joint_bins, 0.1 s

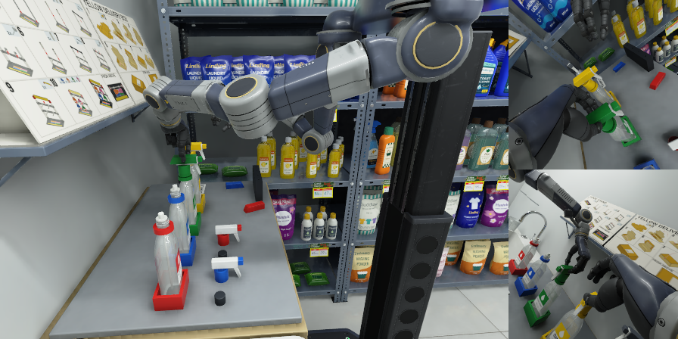R joints 74 20 -30 97 86 -89 -64, 454 -316 356, 48 42 -77, 58 50 64, 27, tips 15 26 125, 24 67 126, 7 68 125, -10 40 66, -21 39 59. L joints -13 73 -63 32 89 -65 -55, 565 -164 290, -1 -1 -100, -2 100 -1, 21, tips 15 -29 124, 23 -65 125, 6 -64 125, -10 -43 56, -22 -41 51. Torso joints 825. Base. Camera 384 679 563, -5 -93 -36, -100 5 -1

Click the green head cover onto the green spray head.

128 128 128 128 128 128 128 70 128 128 128 128 128 128 128 128 128 128 128 128 128 128 128 128 128 128 128 128 128 128 59 128 131 128 128 126 128 128 126 128 128 128 128 128 128 128 128 128 128 128
